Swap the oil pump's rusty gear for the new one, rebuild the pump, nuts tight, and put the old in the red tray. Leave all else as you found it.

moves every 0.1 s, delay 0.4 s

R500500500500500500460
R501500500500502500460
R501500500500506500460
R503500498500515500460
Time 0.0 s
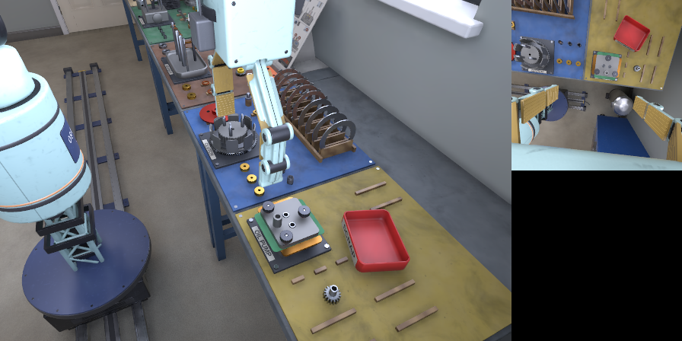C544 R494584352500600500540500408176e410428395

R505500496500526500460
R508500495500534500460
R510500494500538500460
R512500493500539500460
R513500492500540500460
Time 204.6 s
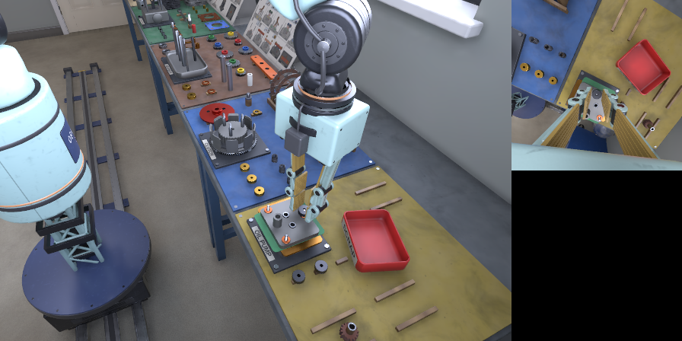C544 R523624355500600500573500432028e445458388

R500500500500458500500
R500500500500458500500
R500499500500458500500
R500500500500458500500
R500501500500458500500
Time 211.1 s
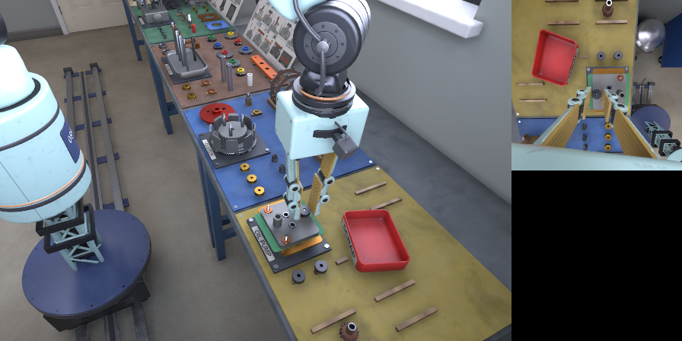C544 R523625355500600500406500467029e445458388

R500500500500458500500
R500500500500458500500
R500500500500458500500
R500500500500458500500
R500500500500458500500
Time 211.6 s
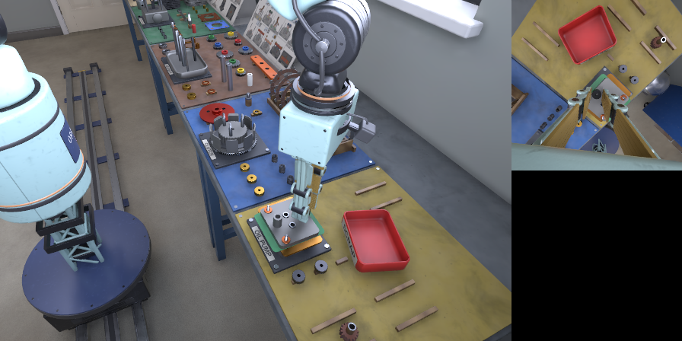C544 R523625355500600500455500411029e445458388

R500500500500457500500
R500500500500457500500
R500500500500458500500
R500500500500458500500
R500500500500458500500
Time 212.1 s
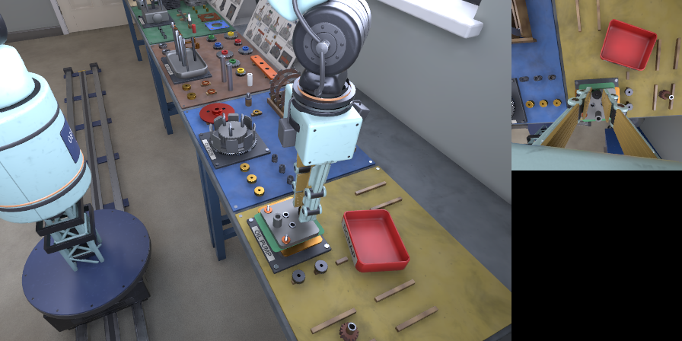C544 R523625355500600500529500404029e445458388

R500500500500458500500
R500500500500458500500
R500499500500457499500
R500500500500465499500
R500500499500481500500
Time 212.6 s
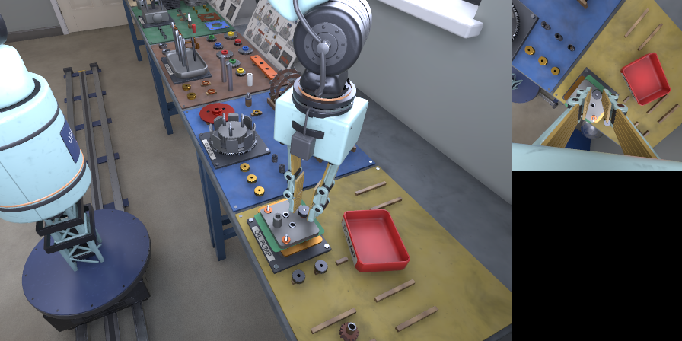C544 R523625355500600500587500451029e445458388

hold
hold
hold
R500500501500518500483
R500500500500535500500
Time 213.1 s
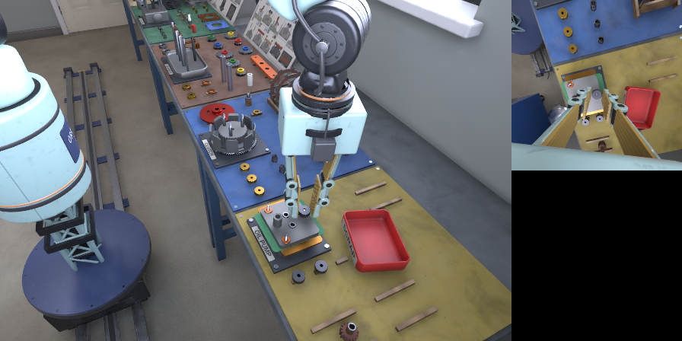C544 R523625355500600500600500504029e445458388

R500499500499543500500
R500499500499542500500
R500499500500542500500
R499499500501543500500
R499499500500543500500
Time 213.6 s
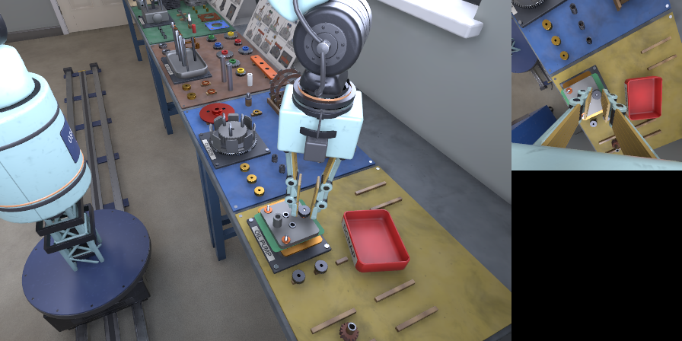C544 R523625355500600500596500473024e445458388

R499499500500542500500
R499499500500542500500
R499499500500542500500
R499499500500542501500
R499499500500543501500
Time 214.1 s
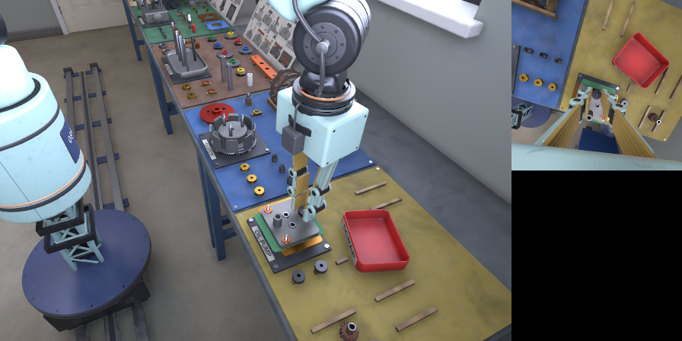C544 R523625355500600500551500414023e445458388

R499499500500543500500
R499499500500542500500
R499499500500542500500
R499499500500542500500
R499499500500543500500
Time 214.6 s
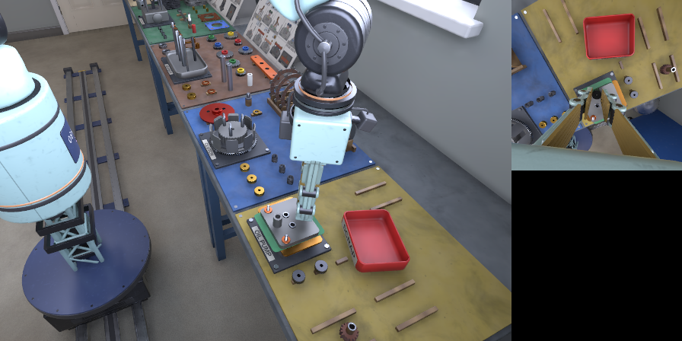C544 R523625355500600500477500403023e445458388

R499499500500543500500
R499499500501542500500
R499499500501542500500
R499499500500542500500
R499499500500543500500
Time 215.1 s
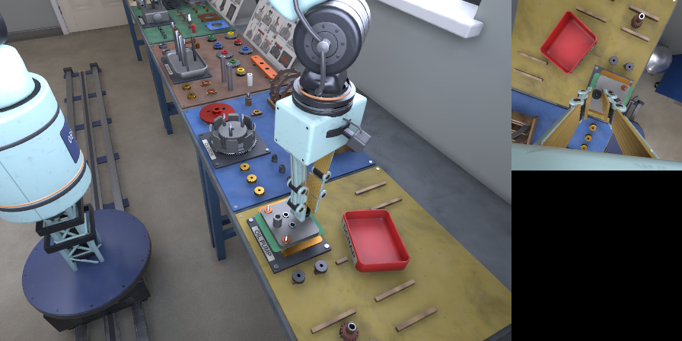C544 R523625355500600499416500446023e445458388

R499499500500543500500
R499499500501543500500
R500499500500543500500
R500500500500543500500
R500500500500543500500
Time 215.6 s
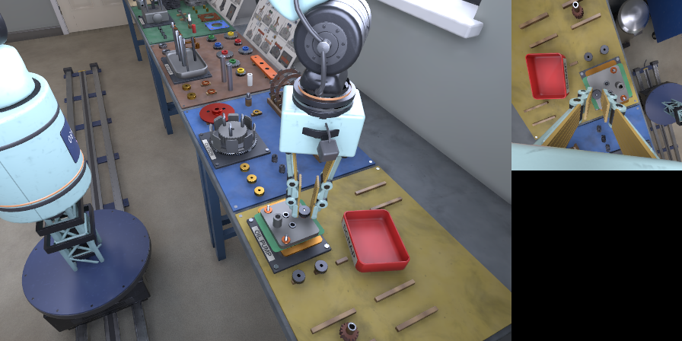C544 R523625355500600500402500518023e445458388

R500500500500543500500
R500500500500543500500
R500500500500544500500
R500500500500544500500
R500500500500536500510
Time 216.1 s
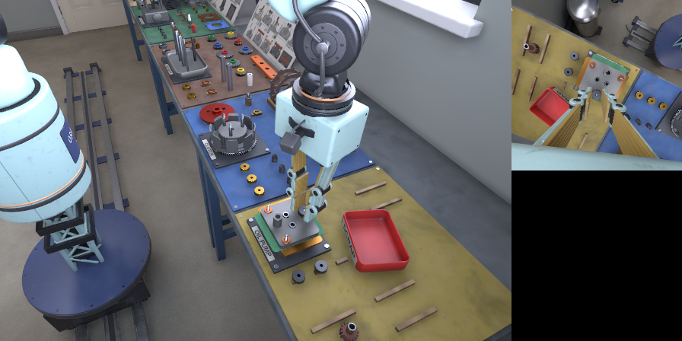C544 R523625355500600500441500581023e445458388

R500500500500505500505
R500500500500475500500
R500500500500460500500
R500500500500457500500
R500500500500457500500
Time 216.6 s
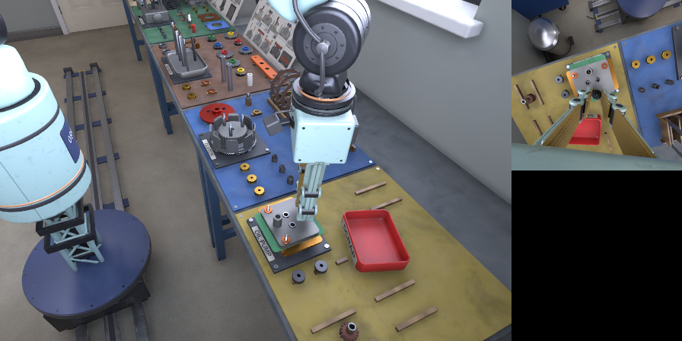C544 R523625355500600500504500600025e445458388

R500500500500457500500
R500500500500457500500
R500500500500457500500
R500500500500457500500
R500500500500457500500
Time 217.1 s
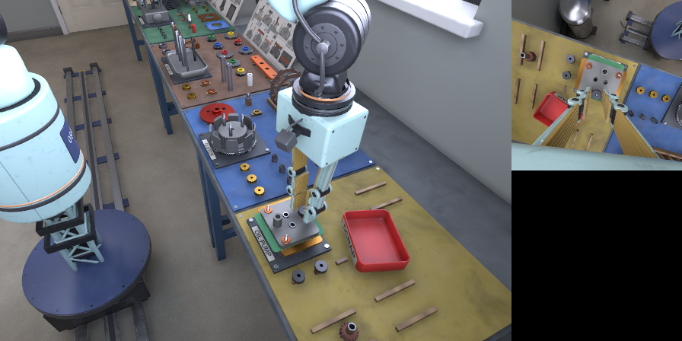C544 R523625355500600500438500579029e445458388

R500500500500469500483
R500500500500500500500
R500500500500528500500
R499500500500541500500
R499500500500542500500
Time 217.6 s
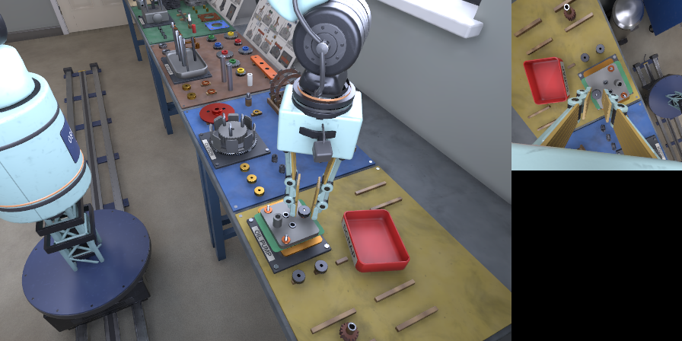C544 R523625355500600500401500514029e445458388

R500499500500542501500
R500499500500536501500
R500500500500521500500
R499500500500507499500
hold
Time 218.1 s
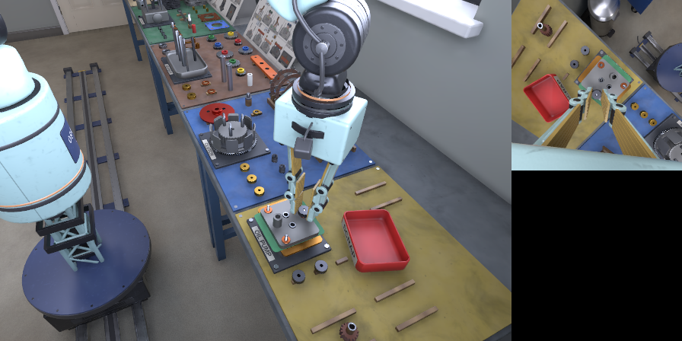C544 R523625355500600500420500560024e445458388

hold
R500499500500517501500
R500499500500534501500
R500499500500543500500
R500499500499543500500
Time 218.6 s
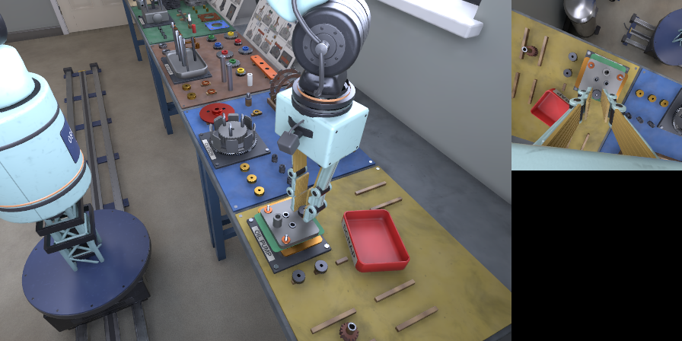C544 R523625355500600500438500579023e445458388

R500499500500542500500
R500499500500529500500
R500500500500514500510
R500500500500503500504
hold
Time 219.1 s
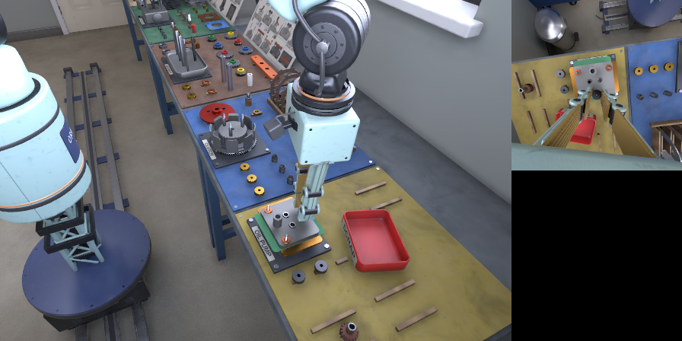C544 R523625355500600500493500600024e445458388

hold
hold
hold
hold
hold
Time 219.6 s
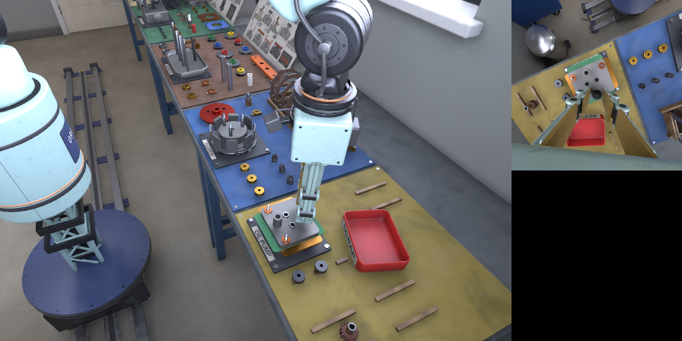C544 R523625355500600501512499599030e445458388

R500493500
R500485500
R500477500
R500477500500499500507
R501484499500496500500
R500492498500491500500
R502500494500481500500
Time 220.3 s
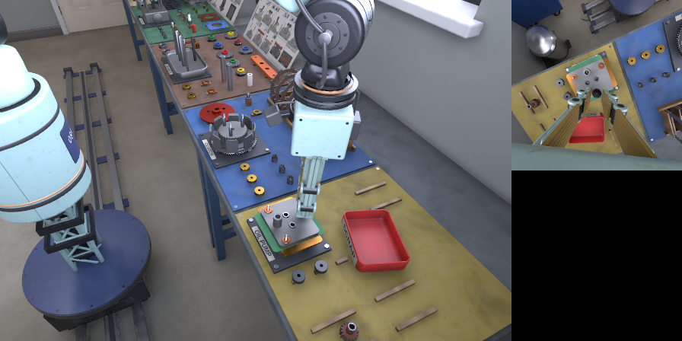C544 R523621355500600500512500599028e444457388

R503501490500470500500
R504500486500463500500
R505500483500461500500
R505499482500460500500
R505500482500459500500
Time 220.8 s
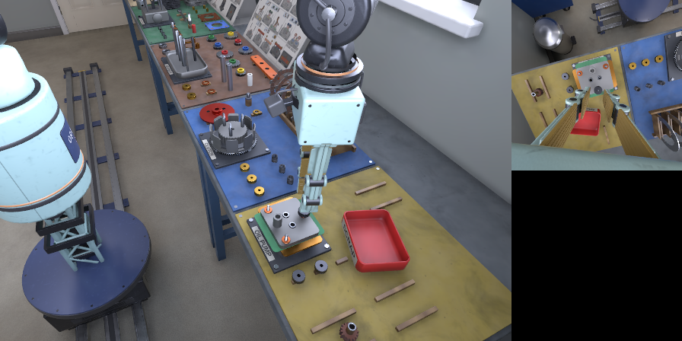C544 R524615354500600500492500600035e441453389

R505500482499459500500
R505501482499460500500
R506501482500460499500
R505500482500460499500
R505501482500460499500
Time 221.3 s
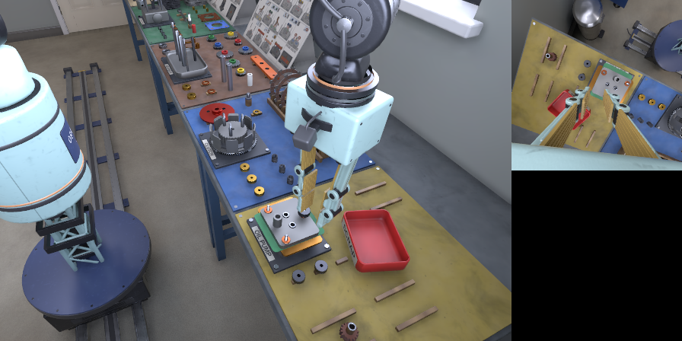C544 R526615345500600501429499570035e442457384

R505504483499460500500
R505513484499461500500
R504522488499465500500
R502531492500475499500
R501535496500485499500
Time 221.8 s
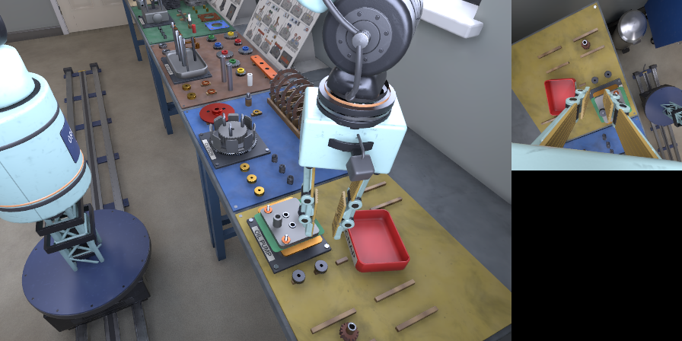C544 R529615336500600501400500506035e444461379

R500528498499494499500
R500519500
R500508500
hold
R500500500500500500500
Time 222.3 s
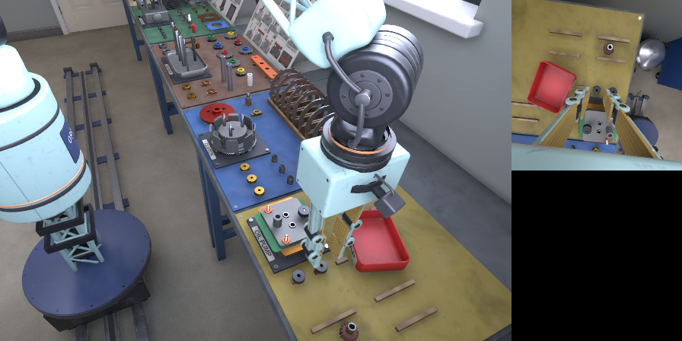C544 R530629331499600501408500460035e449469374

hold
hold
R500503500
R500506500
R500509500
R499510501
